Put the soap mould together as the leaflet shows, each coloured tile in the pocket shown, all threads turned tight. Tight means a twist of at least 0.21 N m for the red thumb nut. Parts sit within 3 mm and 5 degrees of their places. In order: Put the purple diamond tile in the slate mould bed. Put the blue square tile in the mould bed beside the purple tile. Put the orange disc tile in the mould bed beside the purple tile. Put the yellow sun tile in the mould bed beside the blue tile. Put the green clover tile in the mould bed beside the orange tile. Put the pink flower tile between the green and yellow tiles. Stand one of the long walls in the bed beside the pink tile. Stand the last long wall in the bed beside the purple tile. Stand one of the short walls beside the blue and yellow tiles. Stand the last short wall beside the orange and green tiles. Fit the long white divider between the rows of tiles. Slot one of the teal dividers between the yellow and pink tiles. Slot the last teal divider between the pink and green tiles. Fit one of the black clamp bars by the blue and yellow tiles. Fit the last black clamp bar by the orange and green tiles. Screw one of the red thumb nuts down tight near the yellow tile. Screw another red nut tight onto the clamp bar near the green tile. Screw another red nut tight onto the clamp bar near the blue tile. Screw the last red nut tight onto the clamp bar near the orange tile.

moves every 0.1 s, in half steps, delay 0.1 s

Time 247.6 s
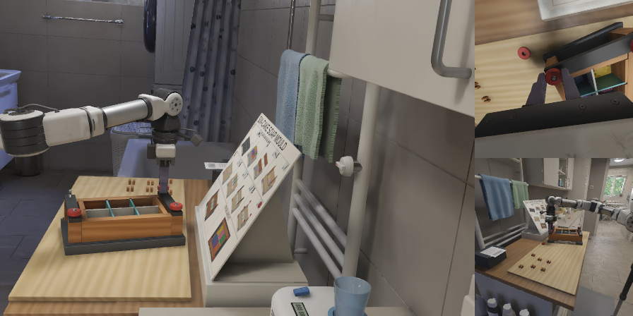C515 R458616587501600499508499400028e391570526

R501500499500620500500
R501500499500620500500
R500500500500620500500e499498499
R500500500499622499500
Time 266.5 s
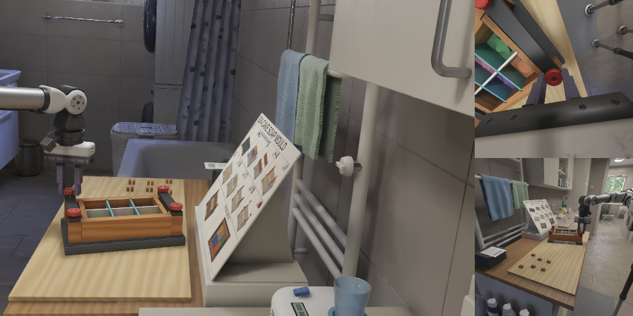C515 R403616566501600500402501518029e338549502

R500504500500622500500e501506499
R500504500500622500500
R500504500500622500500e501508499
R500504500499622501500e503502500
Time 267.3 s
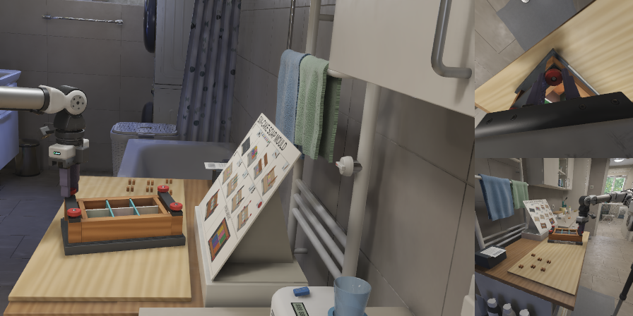C515 R403616566501600500532500595029e338549502

R500504500499622501500e503496503
R500504500500622500500e501506499
R500504500499622501500e503500500
R500504500499622501500
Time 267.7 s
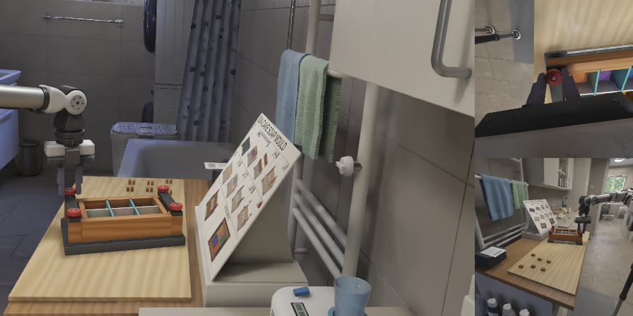C515 R403616566501600500593499537029e338548503

R500504500499614501510
R500504500499574501508e497474509
hold
hold
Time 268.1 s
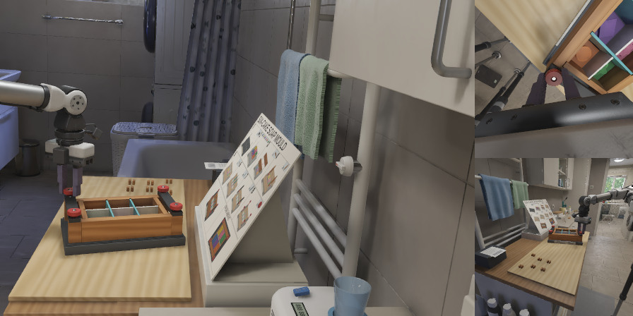C515 R403616566501600499594499465029e337543504

R500502500500500500500
hold
hold
hold
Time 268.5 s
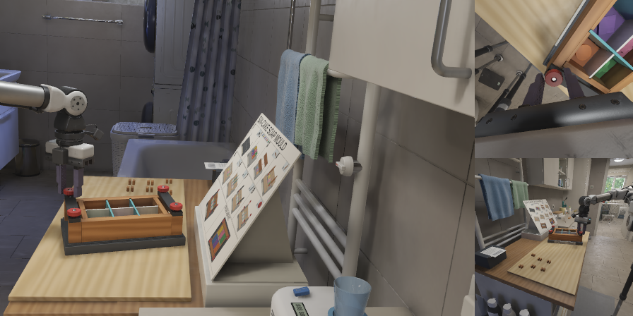C515 R403616566501600499593499463037e337544504

R500500500500452500500
R500500500500404500500
R500500500500382500500
R500500500500380500500
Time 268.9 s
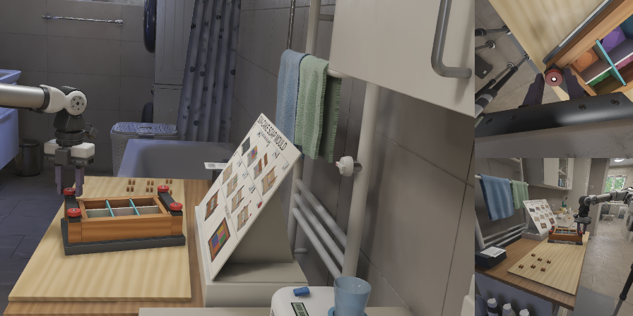C515 R403616566501600499600499495037e338547503

R500500500500380500500
R500500500500380500500
R500500500500380500500
R500500500500380500500
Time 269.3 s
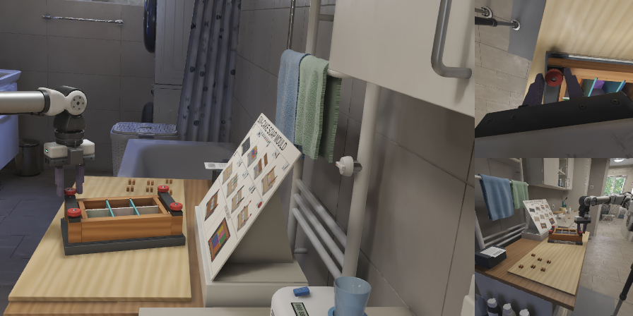C515 R403616566501600500569500572037e339556501

R500500500500380500500
R500500500500380500500e511544494
R500500500500380500500
R500500500500380500500
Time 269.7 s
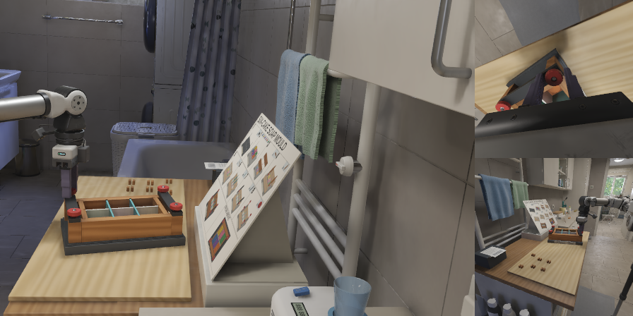C515 R403616566501600500490500600037e341564499

R500500500500380500500
R500500500500380500500e506518500
R500500500500380500500e499492501
R500500500500380500500
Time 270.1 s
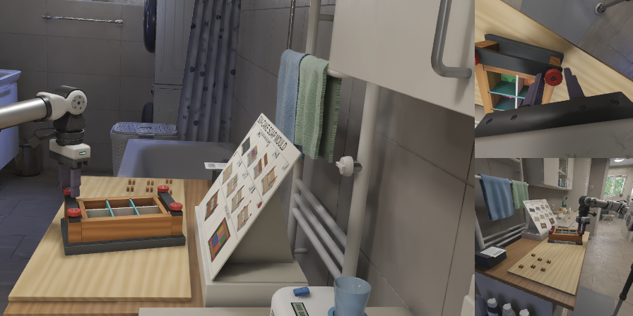C515 R403616566501600500418501557037e343570499

R500500500500380500500e503510500
R500500500500380500500e497490500
R500500500500380500500
R499500499500380500500e504512501
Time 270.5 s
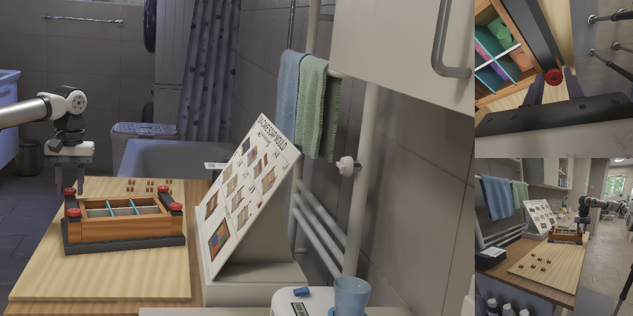C515 R403616566501600500403501475037e342570499

R500500500500380500500e499492501
R500500500500380500500
R500500500499380501500e504510499
R500500500500380500500e501500501
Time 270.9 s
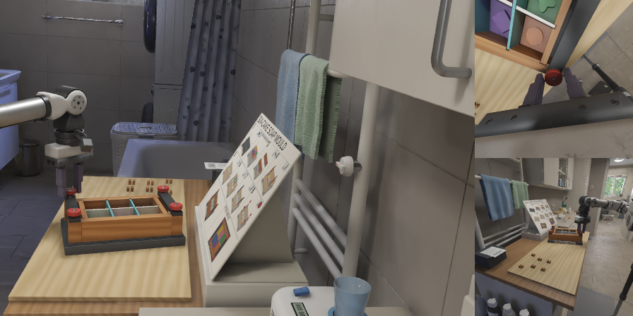C515 R403616566501600499456500410037e342569499

R500500500500380500500e496484501
R500500500500388500463
R500500500500428500500
R501500499500472500500
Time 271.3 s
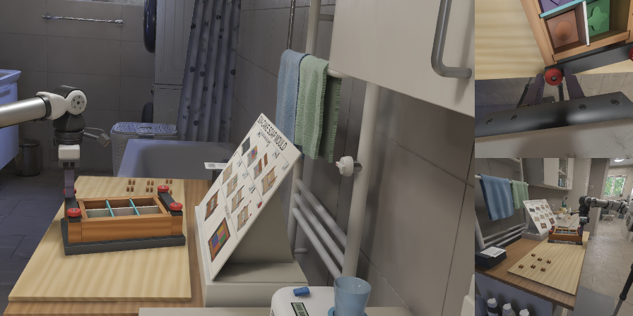C515 R403616566501600500538499407037e342570499

hold
hold
hold
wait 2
R500500500500548500500
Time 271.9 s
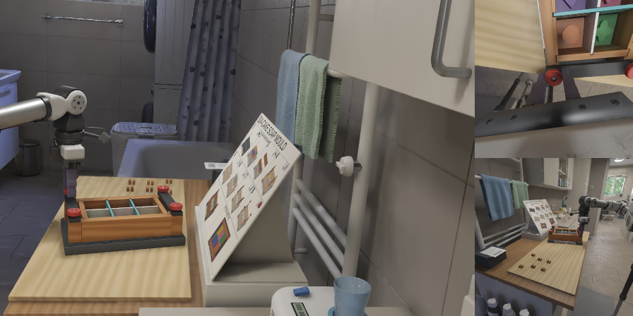C515 R403616566501600500549499413029e343571499

R500500500500596500500
R500500500500618500500
R500500500500620500500
R500500500500620500500
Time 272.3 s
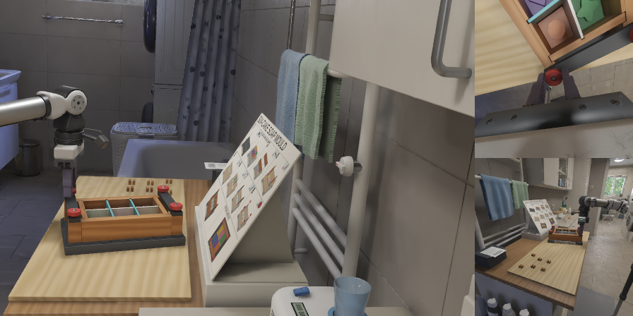C515 R403616566501600500497500400029e341566499

R500500500500620500500
R500500500500620500500
R500500500500620500500
R500500500500620500500
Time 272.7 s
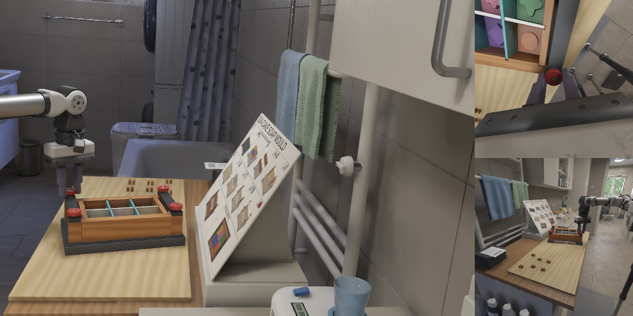C515 R403616566501600500422500437029e340559500

R500500500500620500500
R500500500500620500500
R500500500500620500500e494474506
R500500500500620500500e499492501
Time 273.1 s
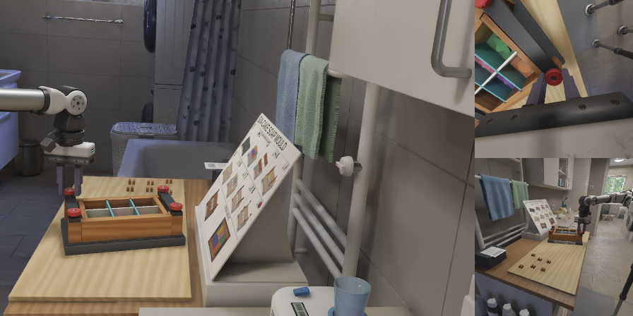C515 R403616566501600500402501518029e338550502

R500500500500620500500e500496500
R500500500500620500500e501504499
R500500500500620500500e499494501
R500500500500620500500e501506499
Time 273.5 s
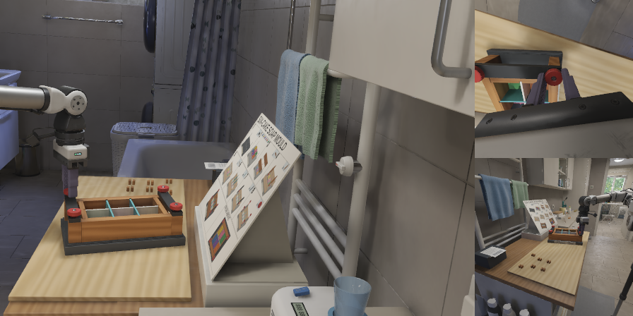C515 R403616566501600500450501586029e338549502

R500500500500622500500e499496501
R499500501500620500500e501506499
R499500501500620500500e500500500
R499500501500620500500e500500500
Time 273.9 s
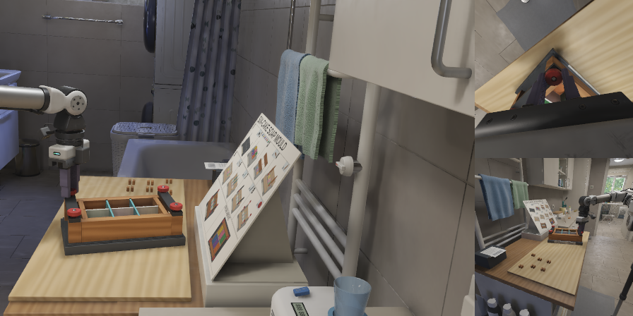C515 R403616566501600500533500594029e338549502

R499500501500620500500e501500501
R499500501500620500500e500494503
R499500501500620500500e501504499
R499500501500620500500e500494503
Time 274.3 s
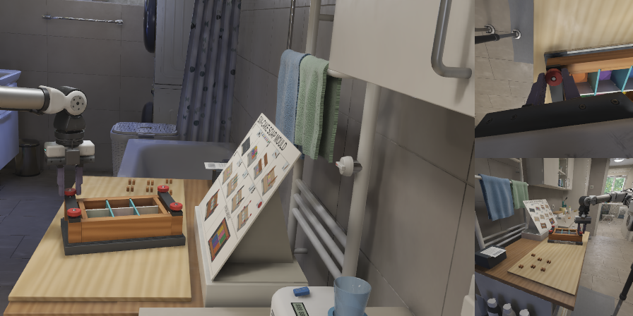C515 R403616566501600499593499536029e338548503

R499500501500612500510
R499500501500572500508
R500500500500530500500
hold
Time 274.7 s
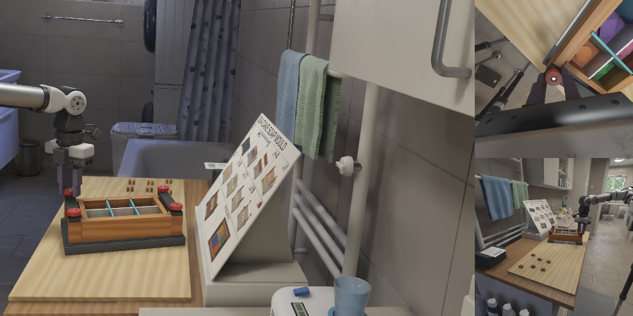C515 R403616566501600499594499465034e337545504

hold
hold
hold
hold
R500500500500452500500
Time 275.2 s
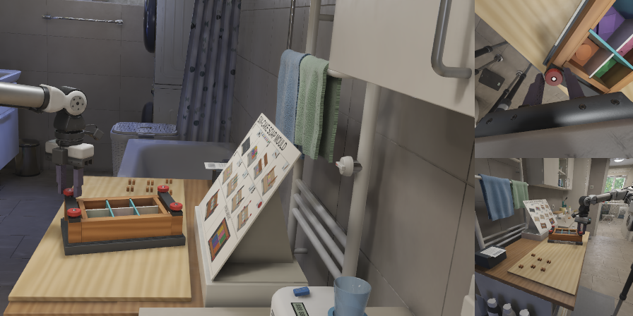C515 R403616566501600499593499462037e337545504

R500500500500404500500e508544486
R500500500500380500500
R500500500500380500500
R500500500500380500500
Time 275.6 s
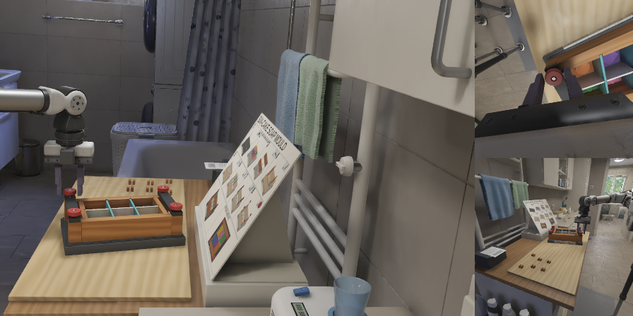C515 R403616566501600500596499526037e338551502

R500500500500380500500
R500500500500380500500
R500500500500380500500
R500500500500380500500
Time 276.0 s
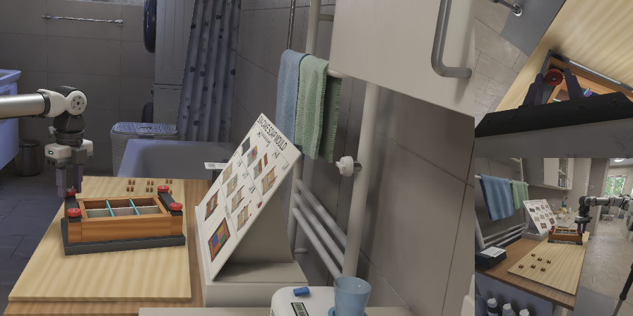C515 R403616566501600500543500590037e340560500

R500500500500380500500
R500500500500380500500
R500500500500380500500e513542498
R500500500500380500500e511534500
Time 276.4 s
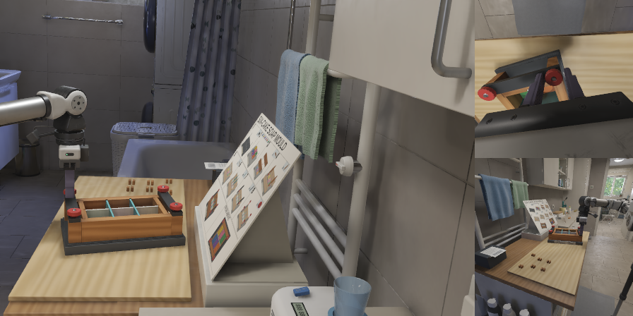C515 R403616566500600500459500591037e342567499

R500502500500380500500e501498501
R500500500500380500500
R500500500500380500500
R500500500500380500500e496494499
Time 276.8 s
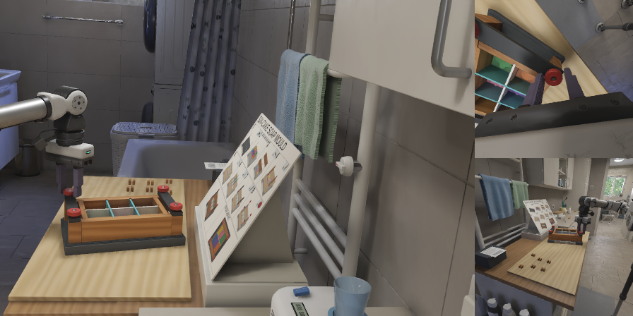C515 R403616566501600500404501528037e343570499

R500500500500380500500e494482500
R499498499500380500500
R500500500500380500500e500500500
R500502500500380500500e499490501
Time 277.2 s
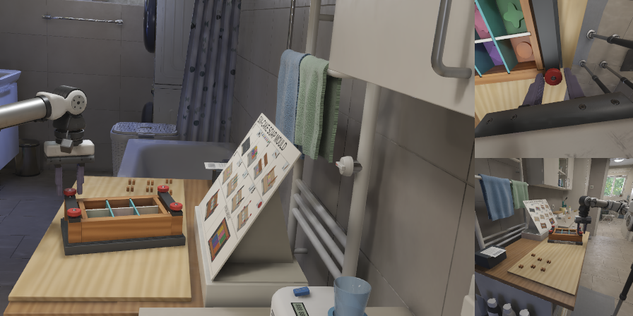C515 R403616566501600500416500446037e342570499

R500500500500380500500
R500500500500380500500e504514501
R500500500500380500500e499492501
R500500500499380501500
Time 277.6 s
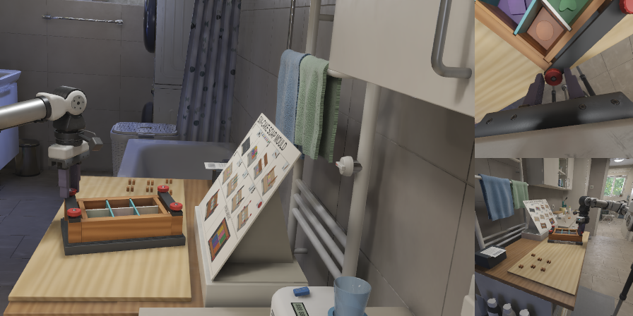C515 R403616566501600500487500401037e342571499

R500500500500388500463
R500502500500428500500
R500500500500472500500
hold
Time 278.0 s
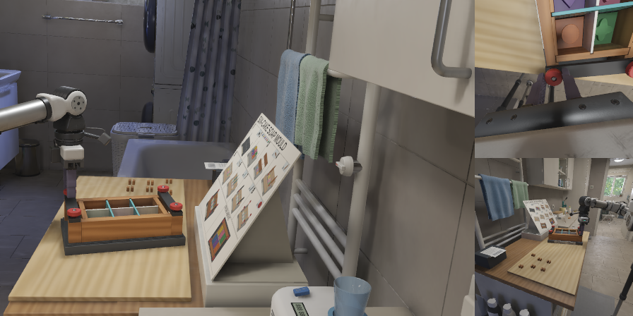C515 R403616566501600500549499413029e343573499

hold
hold
R500498500500548500500e496478501
R500500500500596500500
R500500500500618500500
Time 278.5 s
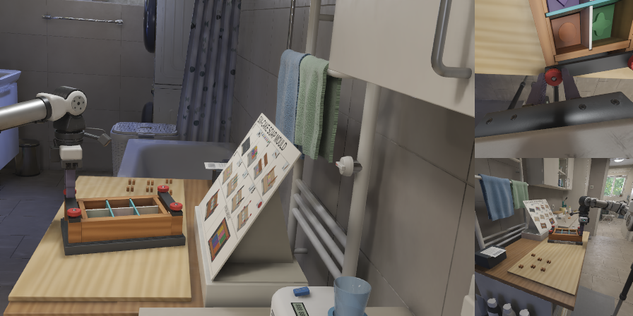C515 R403616566501600500529499404028e343571499

R500500500500620500500
R500500500500620500500
R500500500500620500500
R500500500500620500500
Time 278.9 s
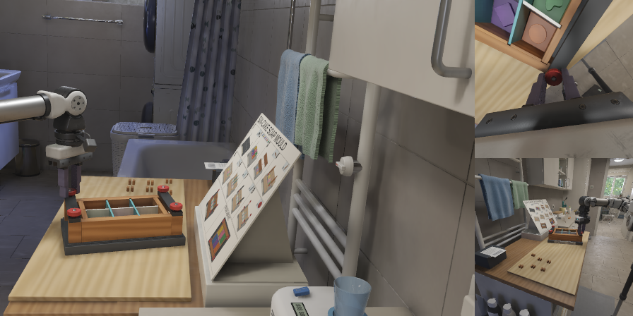C515 R403616566501600500446500416028e341564499

R500500500500620500500
R500500500500620500500
R500500500500620500500
R500500500500620500500
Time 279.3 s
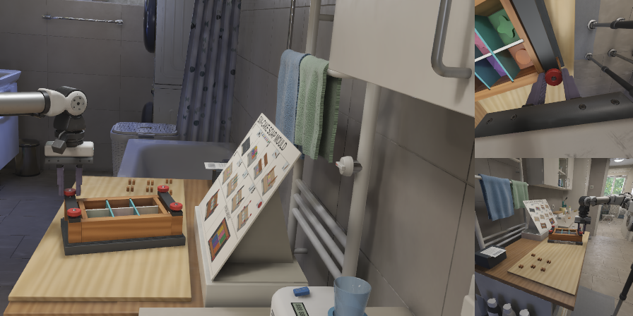C515 R403616566501600500401501486028e339556501

R500500500500620500500
R500500500500620500500e499486504
R500500500500620500500e497494500
R500500500500620500500e500500500
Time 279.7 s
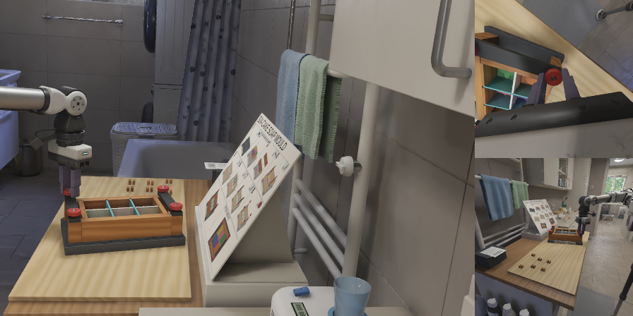C515 R403616566501600500425501566028e338549503

R500500500500620500500e500502500
R500500500500620500500e499496501
R500500500500622500500e501504499
R499500501500622500500e500496500
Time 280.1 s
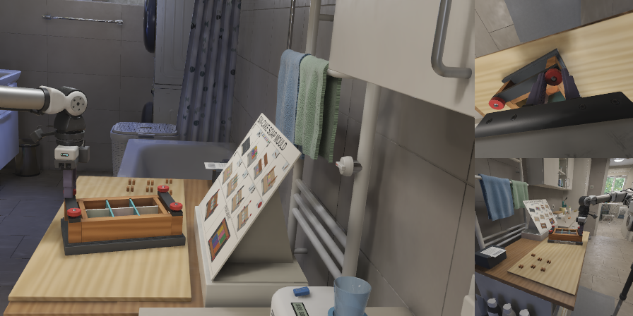C515 R403616566501600500501500600028e338548503

R499500501500620500500e501506499
R499500501500620500500e501500501
R499500501500620500500e503506500
R499500501500620500500e500500500
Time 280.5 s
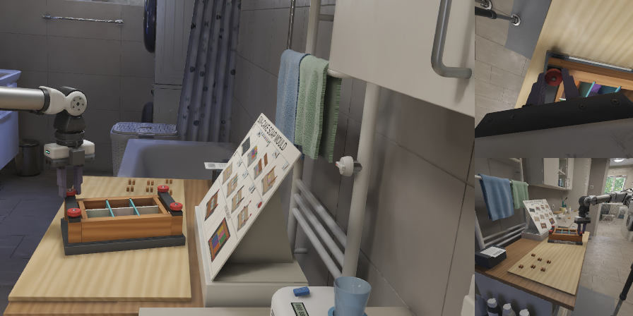C515 R403616566501600500577500564028e338549502

R499500501500620500500
R499500501500620500500e496470510
R499500501500612500510e503498503
R499500501500572500508
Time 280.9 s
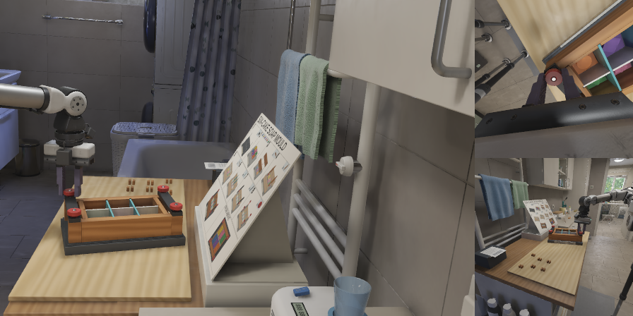C515 R403616566501600500599499484028e337546503

R500500500500528500500
hold
hold
hold
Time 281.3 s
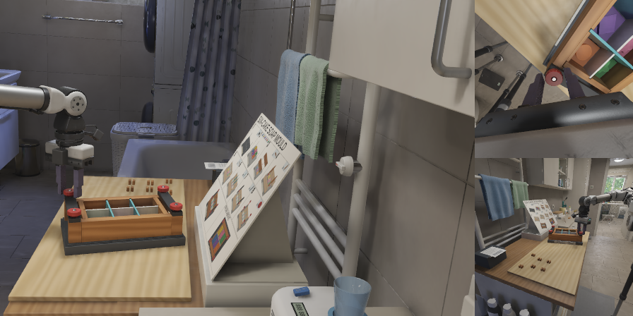C515 R403616566501600499593499462036e338547503

hold
hold
R500500500500452500500
R500500500500404500500e508540489
R500500500500382500500
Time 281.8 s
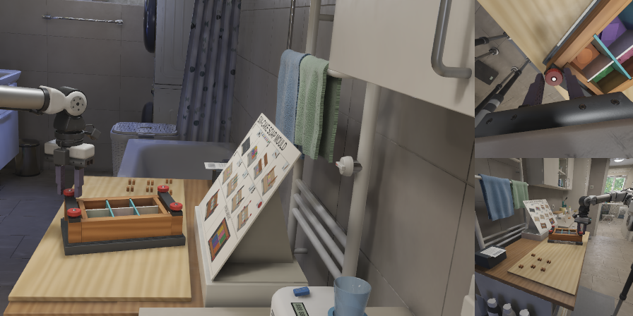C515 R403616566501600499599499484036e338548503

R500500500500380500500
R500500500500380500500
R500500500500380500500
R500500500500380500500
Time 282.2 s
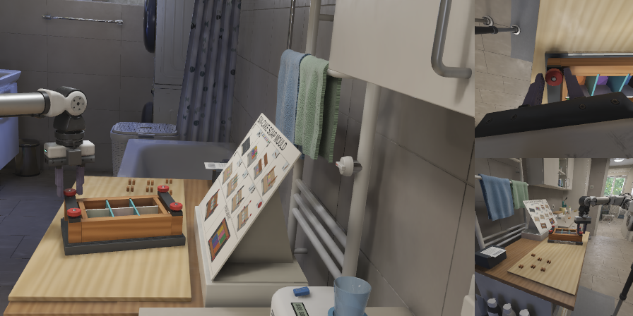C515 R403616566501600500577500564036e339557500

R500500500500380500500e513544496
R500500500500380500500
R500500500500380500500
R500500500500380500500
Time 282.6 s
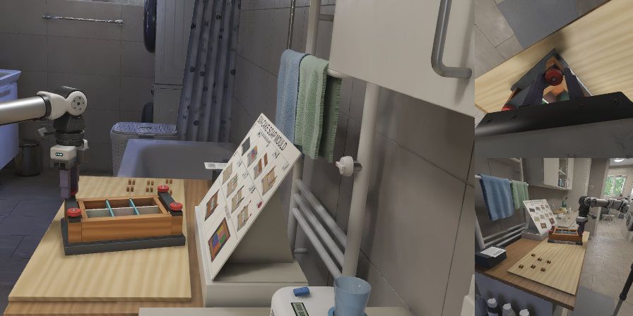C515 R403616566501600500501500600036e341566499

R500500500500380500500
R500500500500380500500e500500500
R500500500500380500500e499490501
R500500500500380500500
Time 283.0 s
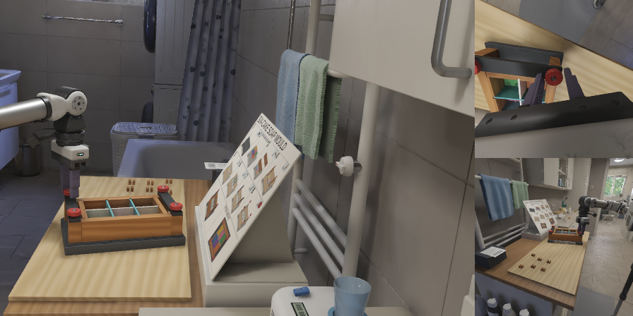C515 R403616566501600499425501566036e342570499

R500500500500380500500e501512499
R500500500500380500500e497490500
R500500500500380500500
R500500500500380500500
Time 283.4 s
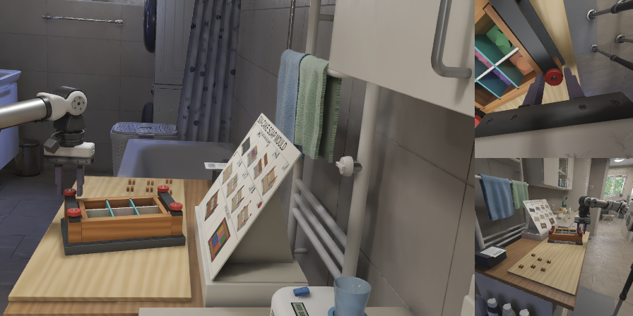C515 R403616566501600499401501486036e342570499

R500500500500380500500e499494501
R500500500500380500500e496482501
R499500499499380501500
R500500500500380500500e500500500
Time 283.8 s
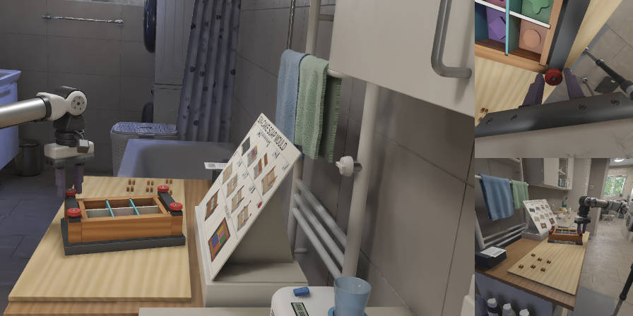C515 R403616566501600500447500415036e342569499

R500502500500380500500e497492500
R500500500500380500500
R500500500500388500463
R500500500500428500500
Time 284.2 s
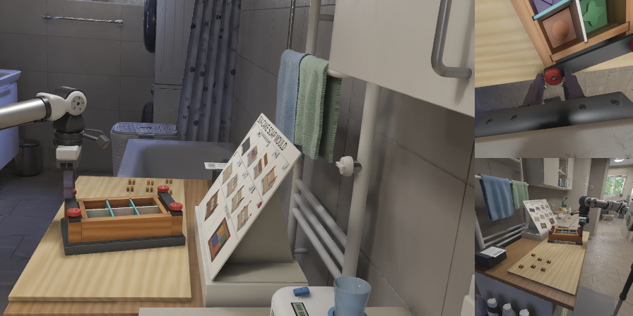C515 R403616566501600500529499404036e342570499

R500500500
R500500500499496501500
hold
R500500500500500500500
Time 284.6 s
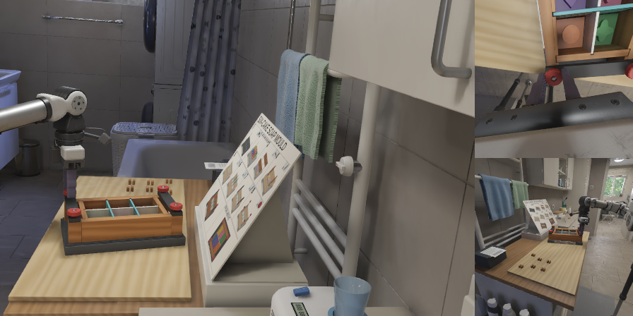C515 R403616566500600499549499413028e343573499

hold
hold
R500500500500548500500
R500500500500596500500
R500500500500618500500
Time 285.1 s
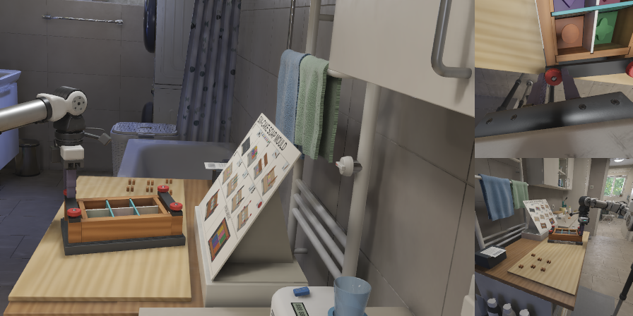C515 R403616566501600499539499408028e343572499

R500500500500620500500
R500500500500620500500
R500500500500620500500
R500500500500620500500
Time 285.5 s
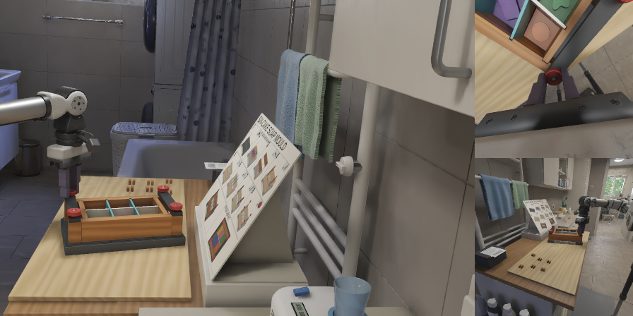C515 R403616566500600500456500410028e341565499

R500500500500620500500
R500500500500620500500
R500500500500620500500
R500500500500620500500
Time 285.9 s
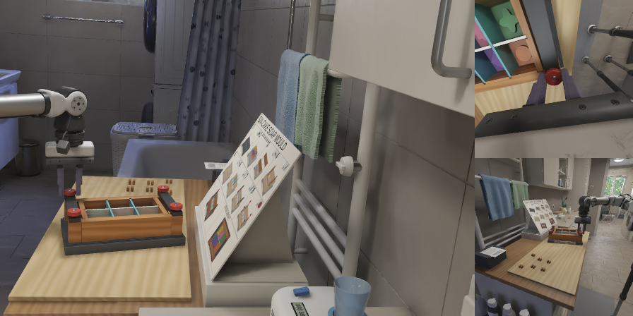C515 R403616566501600500403501475028e340557500

R500500500499620501500
R499500499499620501500
R499500499500620500500e496488504
R499500499500620500500e499498501
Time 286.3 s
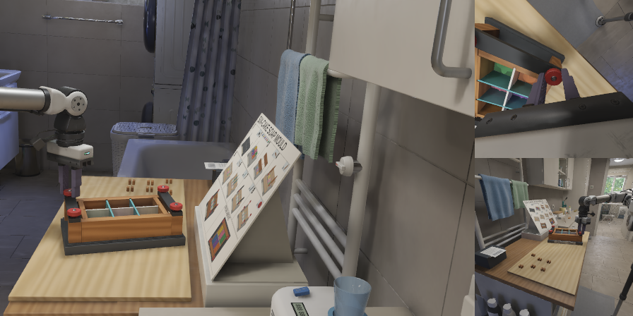C515 R403616566501600500418501557028e338548503

R499500499500620500500e503514497
R499500499499622501500e503500500
R499500501499620501500e504506499
R499500501499620501500e503500500
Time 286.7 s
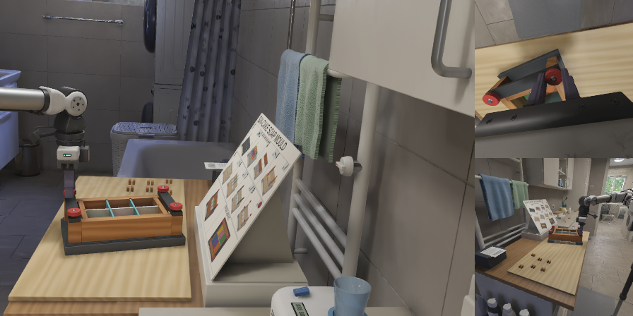C515 R403616566501600500491500600028e338549502

R499500501499620501500e500496500
R497500500499620501500e500500500
R499500501499620501500e501494501
R499500501499620501500e504504499
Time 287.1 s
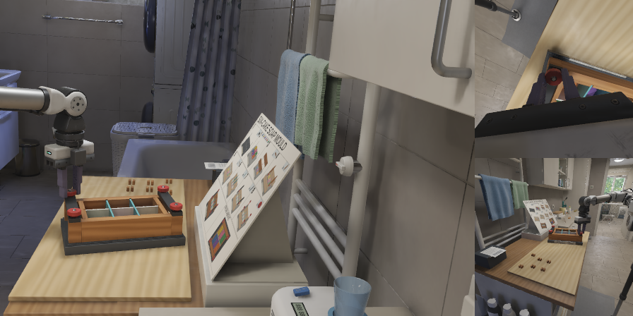C515 R403617566501600500569499572028e338549502

R499500501499620501500e504496501
R499500501500620500500
R499500501500612500510
R499500501500572500509
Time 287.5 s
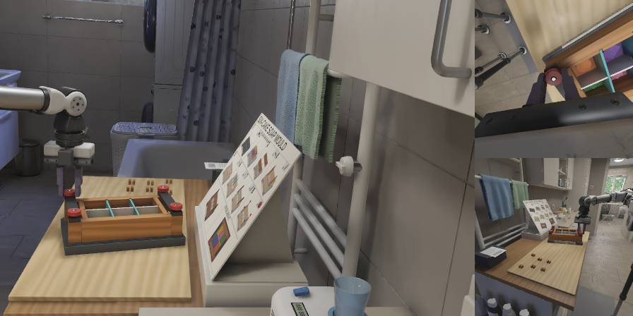C515 R403617566501600499600499494028e338547503

R499500501500530500500
hold
hold
hold
